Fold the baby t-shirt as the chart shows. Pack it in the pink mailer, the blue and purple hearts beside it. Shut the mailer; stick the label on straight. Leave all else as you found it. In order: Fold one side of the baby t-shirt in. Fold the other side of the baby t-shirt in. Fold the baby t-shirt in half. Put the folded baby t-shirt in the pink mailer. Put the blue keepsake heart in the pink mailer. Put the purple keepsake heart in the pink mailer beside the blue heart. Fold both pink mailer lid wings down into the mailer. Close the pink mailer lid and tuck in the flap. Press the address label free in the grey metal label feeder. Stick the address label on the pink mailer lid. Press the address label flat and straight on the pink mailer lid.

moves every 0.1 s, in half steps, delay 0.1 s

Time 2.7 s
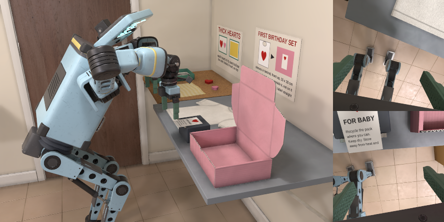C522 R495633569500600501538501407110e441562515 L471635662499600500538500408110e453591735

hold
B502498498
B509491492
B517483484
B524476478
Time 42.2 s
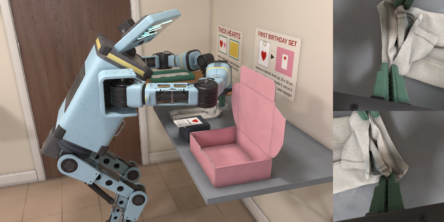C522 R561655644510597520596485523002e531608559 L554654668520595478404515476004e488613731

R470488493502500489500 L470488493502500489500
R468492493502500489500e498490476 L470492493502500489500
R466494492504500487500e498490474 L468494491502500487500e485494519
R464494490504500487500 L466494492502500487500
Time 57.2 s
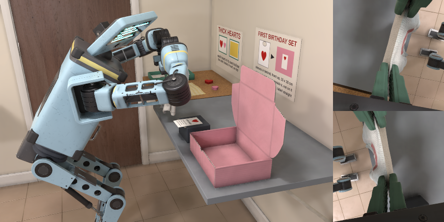C522 R497619630501595533597491523005e502596541 L492618652512599490403510476005e459590724

R462452490501500496500 L460452491501500496500e482450501
R462454490501500496500 L462454492501500496500
R466458492501500496500 L466456494501500496500
R479474495 L479472495
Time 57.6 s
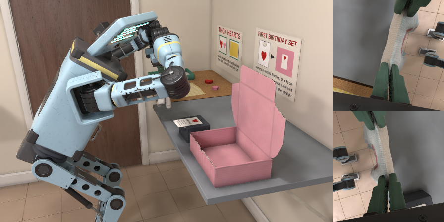C522 R489608628505594533596487523005e501588541 L484607650515598491404513476005e456579724

R493492497
hold
R502500500
hold
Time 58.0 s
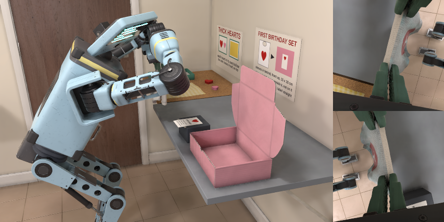C522 R486605627505594534596486523005e500586541 L481604649516598491404514476005e455577723

hold
hold
hold
hold
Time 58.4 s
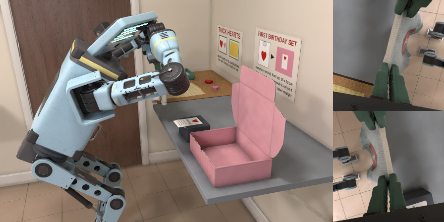C522 R486605627505594534596486523005e500586541 L481604649516598491404514476005e455577723

hold
hold
hold
hold
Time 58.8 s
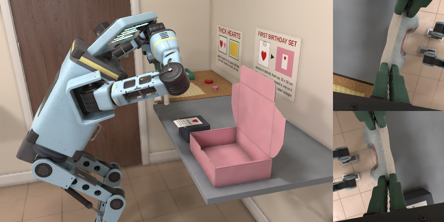C522 R486605627505594534596486523005e500586541 L481604649516598491404514477005e455577723

hold
hold
hold
hold
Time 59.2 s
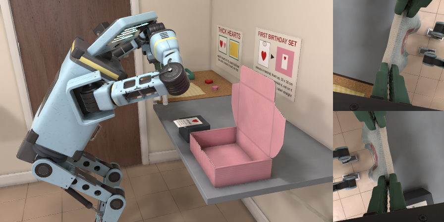C522 R486605627505594534596486523005e500586541 L481604649516598491404514477005e455577723

hold
hold
hold
hold
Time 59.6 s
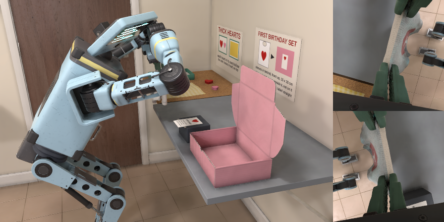C522 R486605627505594534596486523005e500586541 L481604649516598491404514476005e455577723

hold
hold
hold
hold
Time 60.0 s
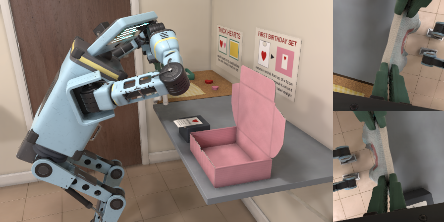C522 R486605627505594534596486523005e500586541 L481604649516598491404514476005e455577723

hold
hold
B501498500
B502495500
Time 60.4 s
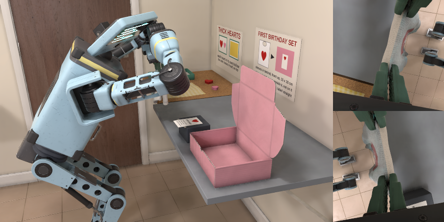C522 R486605627505594534596486523005e500586541 L481604649516598491404514476005e455577723

B502492500
B503489500
B504486500
B504483500
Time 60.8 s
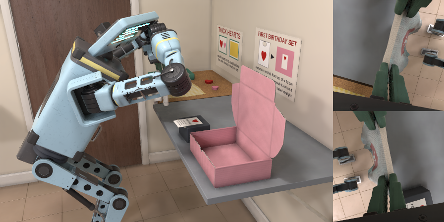C522 R488605625505594534596486523005e502586538 L483604647516598491404514476005e457577720

B505480500
B506477500
B506475500
B507472500
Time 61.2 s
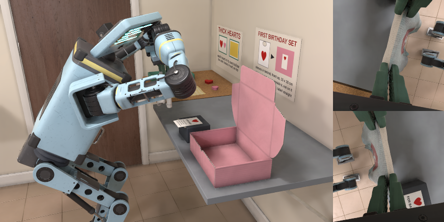C522 R492605617505594534596486523005e506586531 L487604639516598491404514476005e461577713

B508470500
B508468501
B509467501
B509465500
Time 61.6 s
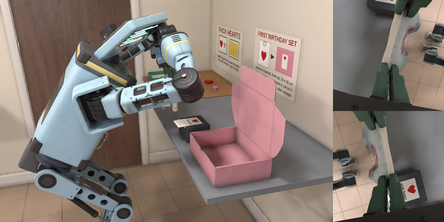C522 R498605605505594534596486523005e512586519 L493604627516598491404514476005e468577701

B509464500
B509463500
B510462500
B510461500
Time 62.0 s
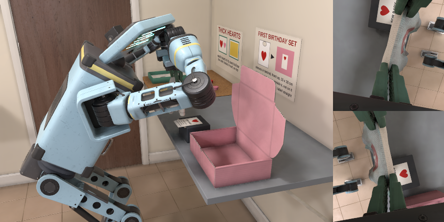C522 R506605590505594534596486523005e520586504 L501604612516598491404514476005e475577686

B510461500
B510462500
B510462500
B510462501
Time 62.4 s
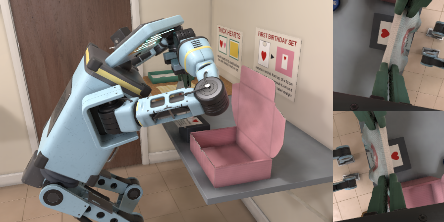C522 R515605574505594534596486523005e529586489 L510604596516598491404514476005e484577671

B509463501
B509465500
B509466500
B508468500
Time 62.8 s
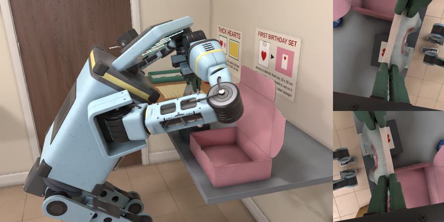C522 R522605560505594534596486523005e537586474 L518604582516598491404514476005e491577656

B508470500
B507472500
B507474500
B506476500
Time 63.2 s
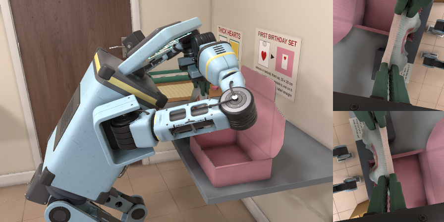C522 R529605548505594534596486523005e543586462 L524604569516598491404514476005e498577644

B505479500
B504482500
B504486500
B503489500
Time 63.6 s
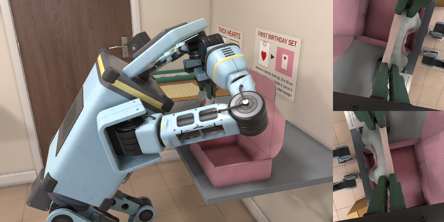C522 R534605539505594534596486523005e548586453 L529604561516598491404514476005e503577635

B502491500
B502494500
hold
hold
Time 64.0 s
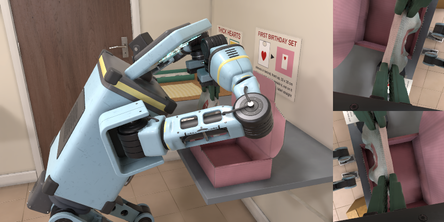C522 R536605535505594534596486523005e550586449 L531604557516598492404514476005e505577631

hold
hold
hold
L500500500
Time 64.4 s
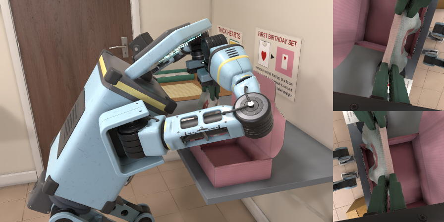C522 R536605535505594534596486523005e550586449 L531604557516598491404514476005e505577631

hold
hold
R500500500 L500500500
hold
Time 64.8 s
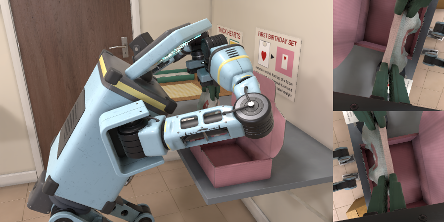C522 R536605535505594534596486523005e550586449 L531604557516598491404514476005e505577631

R505502493500500502500 L505502493498500502500
R512504478501500506500 L513504480497500505500
R519506468499500508500 L517506471495502507500
R519508466499500508500 L517510469493502507500
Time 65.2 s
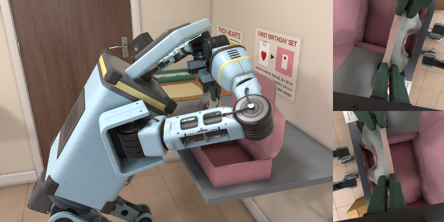C522 R537605533503594534596488523005e550588447 L532604555515598490404512476005e506577629

R514512473499500508500 L512512476493500507500
R507514483500500510500 L507514483493500507500
R504516489499500508500 L504516489495500507500
R501520494498500502500 L501520496501500504500
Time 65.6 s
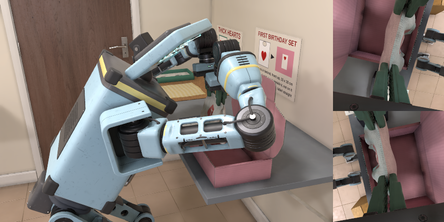C522 R540608528497594534597495523005e549592441 L535607549509598485403505477005e510580626

R498524498496500499500 L498524498
R496528499496502499500 L494528499502500500500
R494532499496502499500 L492532501504500499500
R493534497496500499500 L492534499504500501500
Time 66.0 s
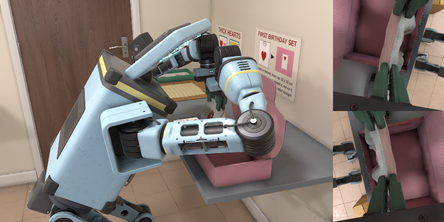C522 R540613527496595532597496523005e550595440 L535612549507599485403503477005e511583626

R493534497496500499500 L491534497504500501500
R491534497494500499500 L491534497e501508504
R491532497 L490532500502500502500
R487530498498500502500 L488530500
